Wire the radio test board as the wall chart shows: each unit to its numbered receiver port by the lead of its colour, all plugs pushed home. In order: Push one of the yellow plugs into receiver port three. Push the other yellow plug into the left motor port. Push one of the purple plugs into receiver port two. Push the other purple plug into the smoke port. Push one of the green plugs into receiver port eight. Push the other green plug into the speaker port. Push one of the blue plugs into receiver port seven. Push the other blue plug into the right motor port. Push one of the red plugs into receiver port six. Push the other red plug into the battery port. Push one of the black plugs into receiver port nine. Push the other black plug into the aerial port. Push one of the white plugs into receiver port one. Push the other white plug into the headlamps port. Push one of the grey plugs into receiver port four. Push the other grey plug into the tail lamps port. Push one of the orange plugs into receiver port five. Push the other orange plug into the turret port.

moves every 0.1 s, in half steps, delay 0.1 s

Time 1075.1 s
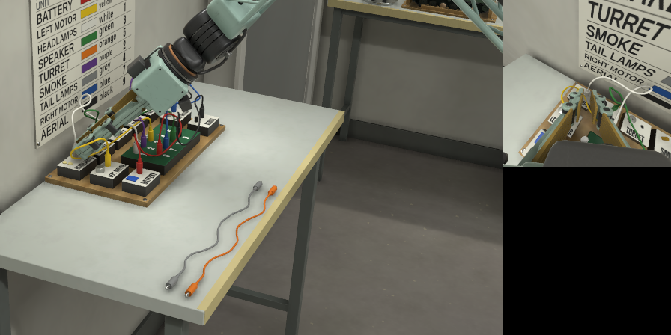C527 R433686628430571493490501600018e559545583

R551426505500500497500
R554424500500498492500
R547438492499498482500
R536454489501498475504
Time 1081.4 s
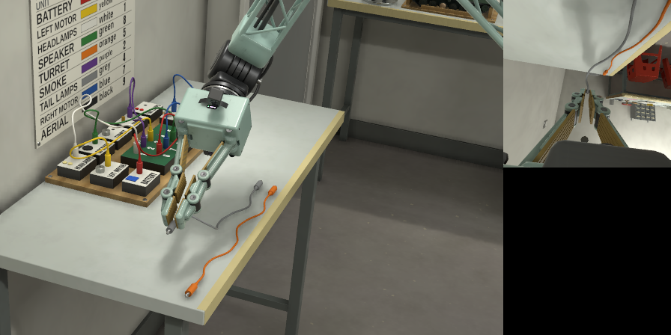C527 R482674555484551416598500481010e558543579

R466462588540442499500
R469470585540440502500
R471478581539438508500
R475484577539436513500
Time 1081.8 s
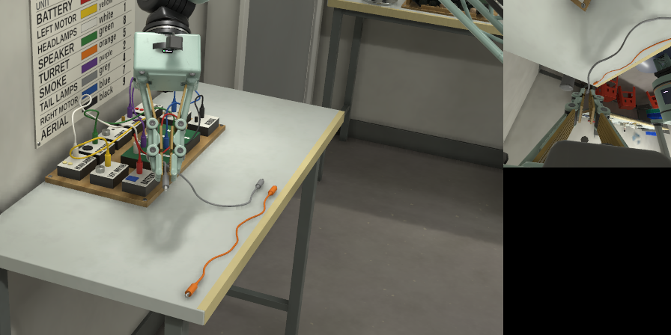C527 R476666572512571430598500518010e552548575

R479488575537434517500
R482490576537434520500
R485494576536434524500
R489496577534434529500
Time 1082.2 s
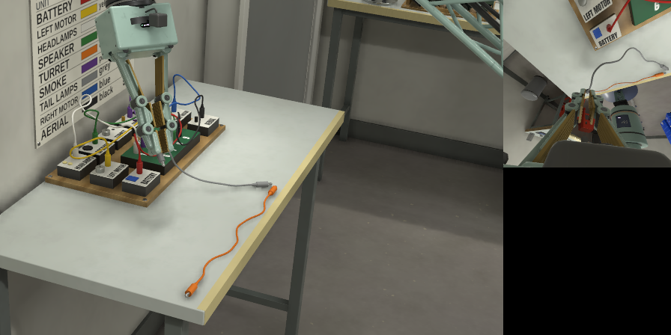C527 R472663588528587460580502560010e545550568

R492496577530434533500
R495496580527434535500
R497496583521436538500
R500496584517436539500
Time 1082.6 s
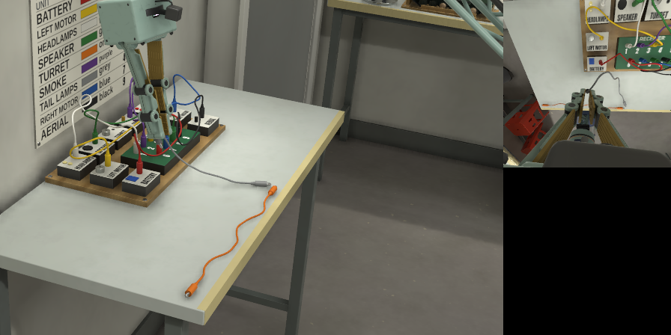C527 R470662607518598491538502593010e554536563

R500500581511440539500
R502500577508444536500
R502502574503448533500
R502504571499452528500
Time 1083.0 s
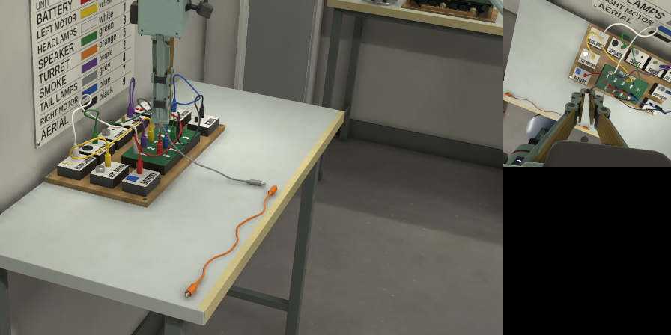C527 R470662623495600499495501600010e565527568

R501508572496454528500
R499510574493454525500
R498510575492452524500
R495514580489448524500
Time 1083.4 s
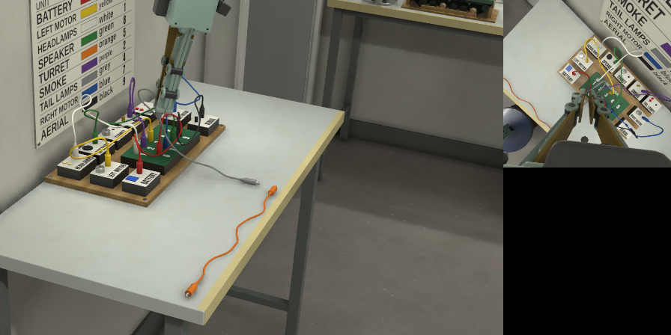C527 R470663638479597491461500592010e571531581

R493518585488446522500
R489520580488448516500
R487522569491452511500
R487522560495454507500
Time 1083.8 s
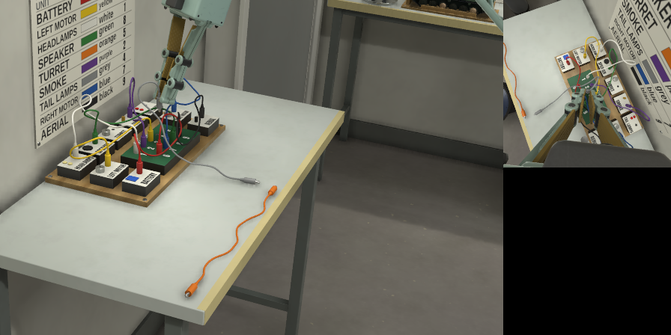C527 R468666655475593474429501571010e568552600

R489526550497458506500
R491534543497462503500
R493542534499468501500
R495550518499480501500
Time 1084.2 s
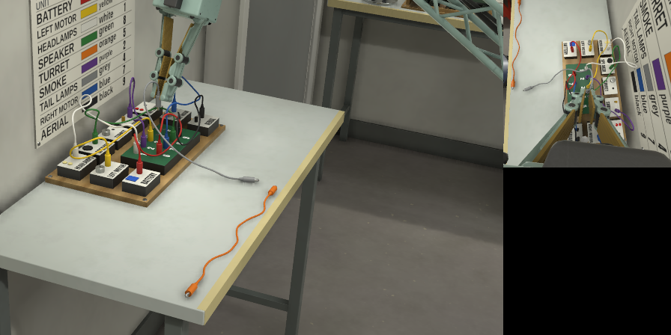C527 R466670665482592466412500547010e561577611

R498550504
R499538501
R500520500
hold
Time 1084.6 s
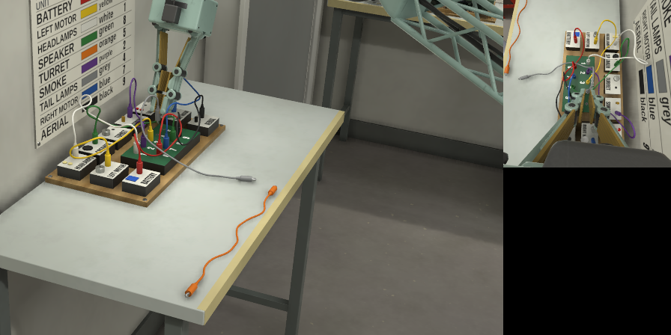C527 R466679667484592464409500542010e560583613

R500502500
hold
hold
hold
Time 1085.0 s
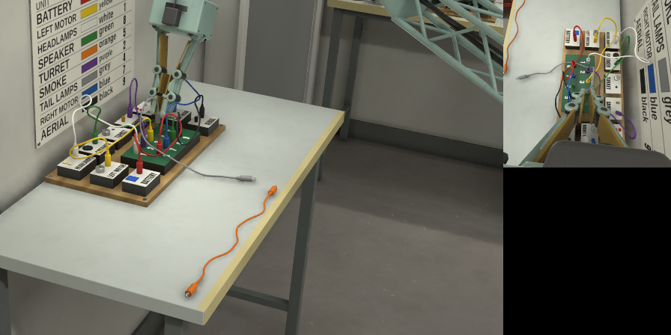C527 R466679667484592464409500542010e560583612

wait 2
R500490500
R499476499
R499460496
R497454494
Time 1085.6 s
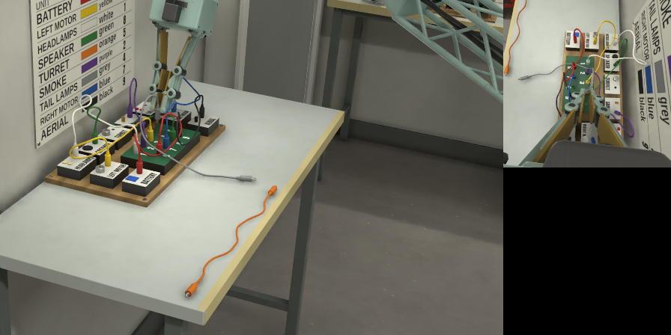C527 R465675666483592464409500542010e561580612

R497450497
R500452503
R502462511
R506476522
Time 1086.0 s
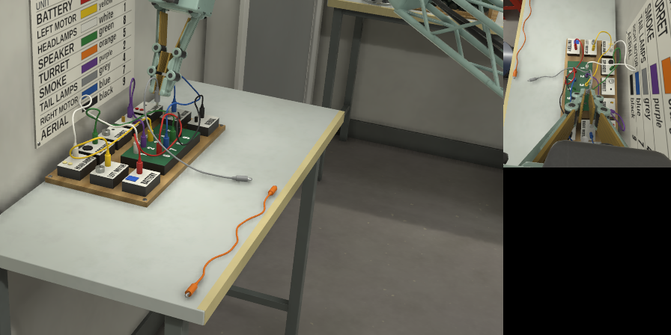C527 R465665667483592465409499542010e561579611

R508496530
R510514532
R507534526
R506550516
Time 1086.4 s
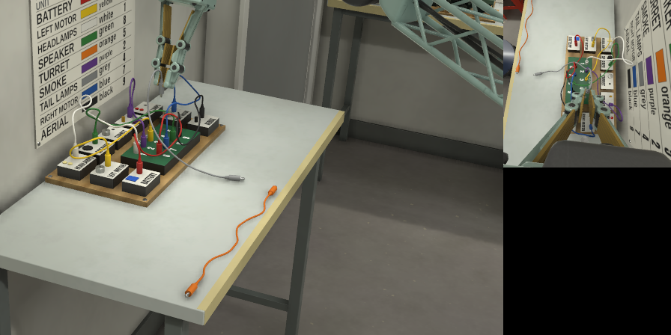C527 R467666673484592465409500542010e561588616

R503556506
R500552497
R496540487
R494528478
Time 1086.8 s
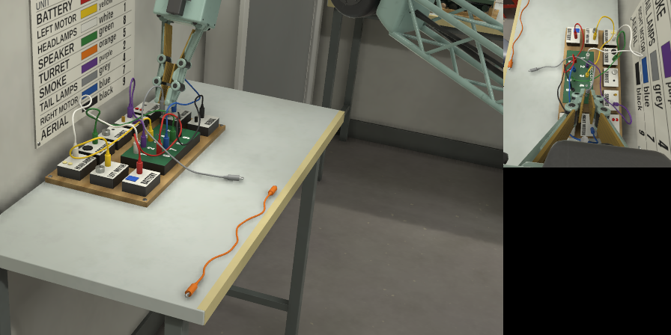C527 R467676673484592463409501542010e561591617

R494516476
R494508476
R494500481
R495498488
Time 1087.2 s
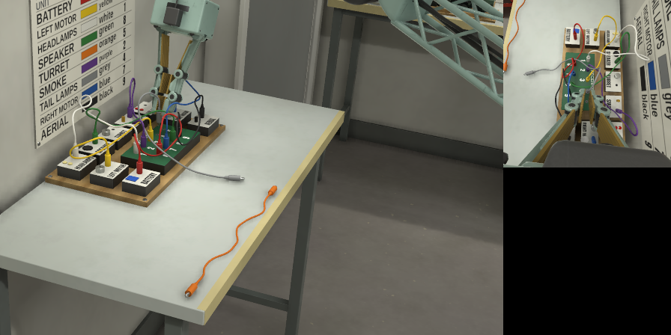C527 R466680667483592464409500542010e560583613

R497502494
hold
hold
hold
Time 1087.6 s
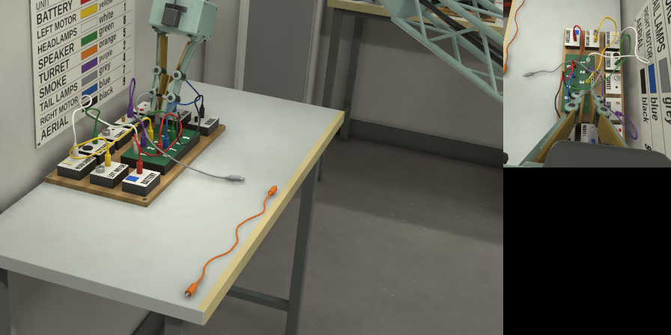C527 R466680667484592464409500542010e560583612

hold
R501506501
R501514501
R501520501
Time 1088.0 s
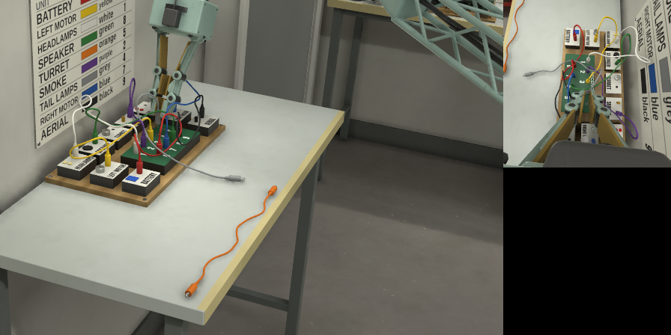C527 R466681667484592464409500542010e560583613

R500518500
R500516500
R500516500
R500516500
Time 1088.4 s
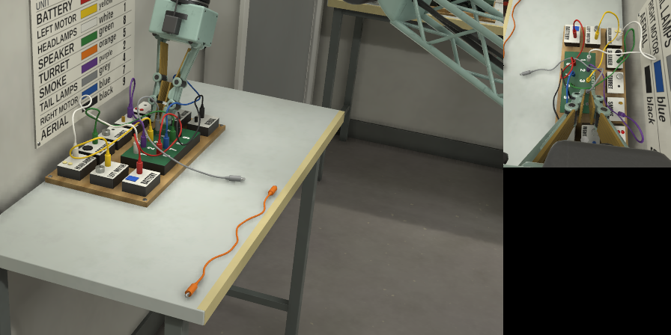C527 R466685667484592464409500542010e560585613

R500514500
R500516500
R500520500
R500522500
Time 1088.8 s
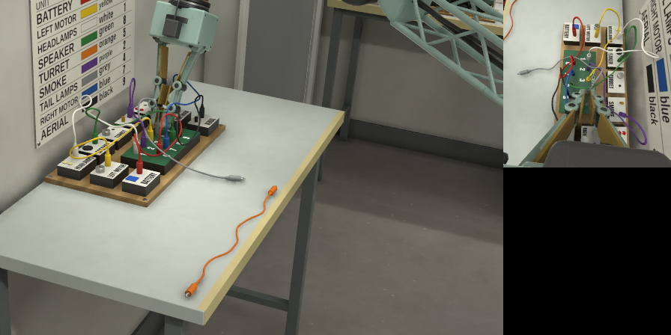C527 R466686667483592464409500542010e560586614

R500522500
R499516499
R500514500
R500506500
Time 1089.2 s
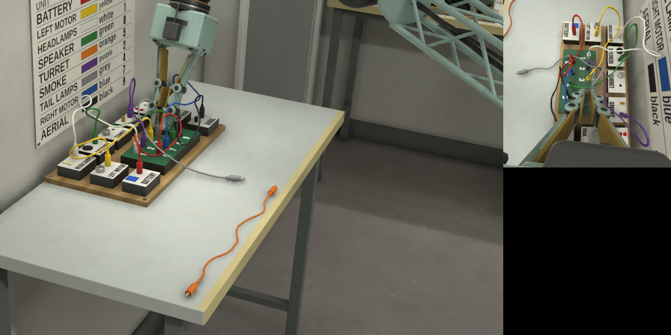C527 R466687667483592464409500542010e560586614

R501498499
R501496499
hold
hold
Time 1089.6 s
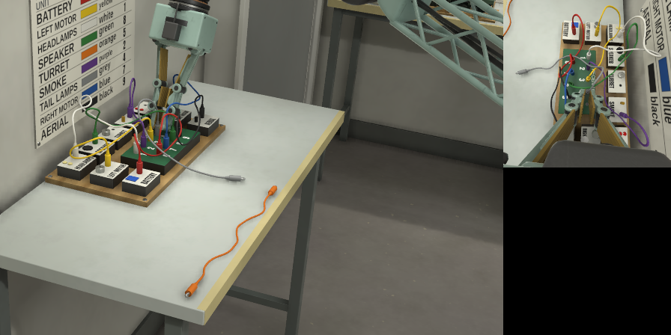C527 R466687667483592465409499542010e560584613

R500500500500500500500
hold
hold
hold
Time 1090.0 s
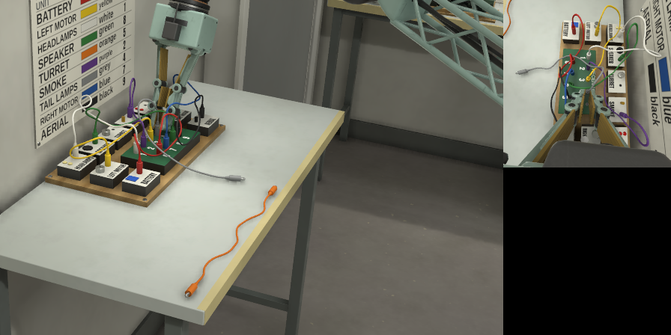C527 R466687667483592465409499542010e560584613

R500500500500500500510
R500500500500500500508
hold
hold
